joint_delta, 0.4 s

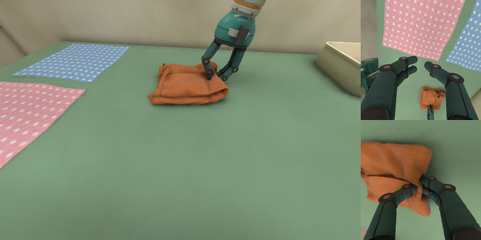R joints 78 41 -74 75 -92 70 -43, 534 -102 34, 1 20 -98, 3 -98 -20, 1, tips 0 -14 145, 12 4 146, -12 5 147. L joints 99 91 -91 112 -77 79 43, 404 356 202, 0 0 -100, 100 7 0, 14, tips 0 16 146, 12 -15 147, -12 -15 147. Torso joints 482. Base. Head 0 49. Camera 186 0 235, 66 0 -75, 0 -100 0

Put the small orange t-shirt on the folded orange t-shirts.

R528501500508508534518499t500520490i500485492m500483491 L499499500500500500500499t500500500i500500500m500500500 B500500500
